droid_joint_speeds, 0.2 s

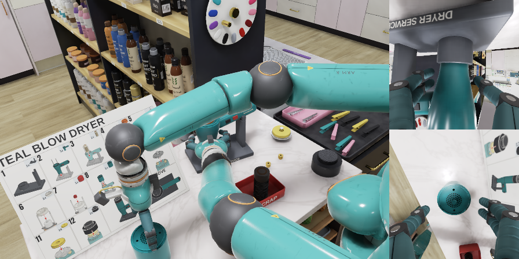R joints 102 12 -84 47 -82 82 -84, 544 66 130, 1 1 -100, 75 -66 0, 93, tips 0 -55 146, 12 54 147, -12 54 147. L joints 90 -4 -101 42 -42 -9 52, 571 -312 85, 50 -80 -34, 85 53 1, 74, tips 0 46 145, 12 -45 147, -12 -45 147. Torso joints 479. Base. Camera 197 410 735, 40 -69 -60, -89 -45 -8

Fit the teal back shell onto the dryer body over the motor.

[-0.05, -0.03, -0.02, -0.03, -0.03, -0.05, 0.06, 0.26, 0.000, 0.000, 0.000, 0.000, 0.000, 0.000, 0.000, 0.000, 0.000, 0.00, 0.00, 0.00, 0.00, 0.00, 0.00, 0.00, 0.41, 0.000, 0.000, 0.000, 0.000, 0.000, 0.000, 0.000, 0.000, 0.000, 0.000, 0.000, 0.000, 0.00]
